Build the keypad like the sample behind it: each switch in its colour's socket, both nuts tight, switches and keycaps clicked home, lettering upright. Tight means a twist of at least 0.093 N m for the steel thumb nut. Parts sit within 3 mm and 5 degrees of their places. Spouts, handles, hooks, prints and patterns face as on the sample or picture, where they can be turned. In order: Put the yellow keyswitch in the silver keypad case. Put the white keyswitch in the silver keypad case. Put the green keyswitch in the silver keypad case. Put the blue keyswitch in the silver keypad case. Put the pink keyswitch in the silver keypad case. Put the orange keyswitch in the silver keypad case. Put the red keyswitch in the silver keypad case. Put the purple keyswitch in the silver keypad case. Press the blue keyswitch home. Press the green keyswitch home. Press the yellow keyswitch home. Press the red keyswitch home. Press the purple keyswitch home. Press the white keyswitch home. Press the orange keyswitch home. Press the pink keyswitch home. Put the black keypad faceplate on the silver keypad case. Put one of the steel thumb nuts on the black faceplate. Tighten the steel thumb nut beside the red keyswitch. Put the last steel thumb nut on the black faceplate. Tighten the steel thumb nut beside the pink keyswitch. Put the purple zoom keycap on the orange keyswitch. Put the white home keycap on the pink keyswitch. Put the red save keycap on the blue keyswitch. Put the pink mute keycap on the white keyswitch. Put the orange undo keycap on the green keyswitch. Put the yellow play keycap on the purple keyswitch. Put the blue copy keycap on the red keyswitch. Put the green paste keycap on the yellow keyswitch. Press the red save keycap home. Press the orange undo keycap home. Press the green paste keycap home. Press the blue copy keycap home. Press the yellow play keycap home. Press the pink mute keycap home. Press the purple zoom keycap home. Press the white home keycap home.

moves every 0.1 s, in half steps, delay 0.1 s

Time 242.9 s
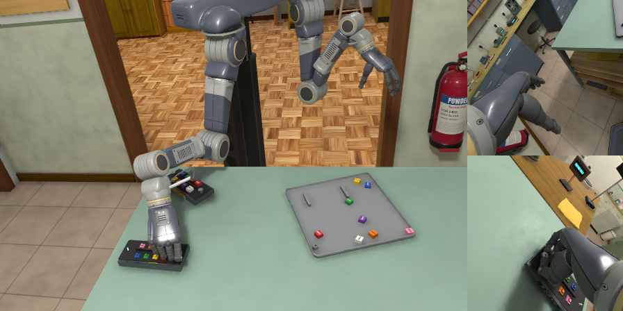C534 R439687425501600500519500402002t517534606i520559607m507543571r490540564l479539557e460665515 L602658569500600500427500569096t515512623i521394624m504394625r487393622l472396602e553673610

R500498504498506500500m500500497r500500497l501501498
R500498504498518500500m500500497l500500498
R498498504500538500500t503517490m500500497r500500497l500500498
R498500504502554500500
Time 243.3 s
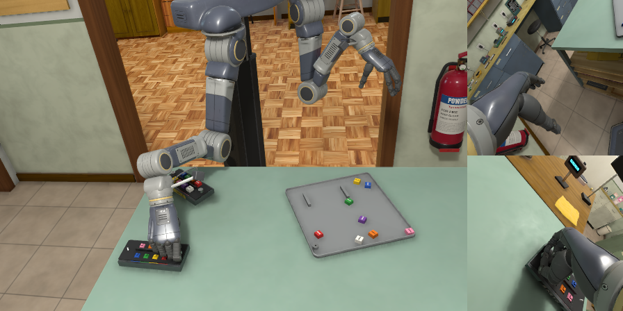C534 R439687426501600500504500400002t517534606i518559608m507543568r490540561l479540554e462666517 L602658569500600500427500568096t515512623i521394624m504394625r487393622l472396602e553673610

R500500504500564502500i504482488m500500497r500501497l500501498
R500500504500570502500
R500500504500570500500
R500498504500570500500m500501498r500501498l500501498
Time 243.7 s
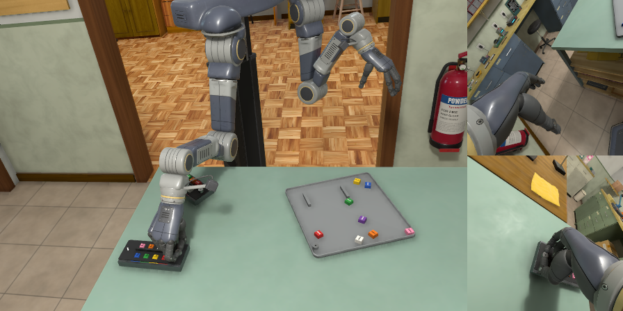C534 R439687426500600500454500411002t517534606i518559608m507543565r490541558l478541552e468668518 L602658569500600500427500569096t515512623i521394624m504394625r487393622l472396602e553673610

R500498504500572500500
R500498504500572500500e506490476
R500498504498568500500m500501499r499501499
R500498504498562500500
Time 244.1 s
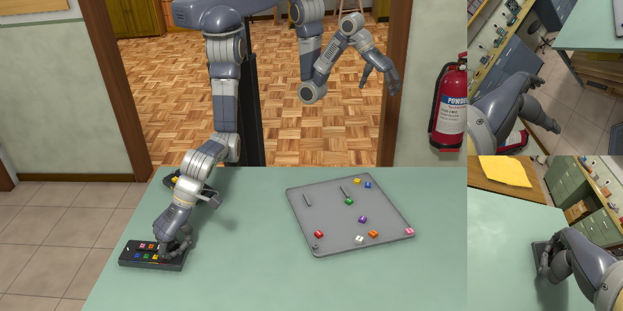C534 R439687426500600500415500447003t518534606i518559608m507545563r490542556l478542551e470666513 L602658569500600500427500569096t515512623i521394624m504394625r487393622l472396602e553672610

R500498504500544500500
R500498504500524500500
hold
R500498502500502500500
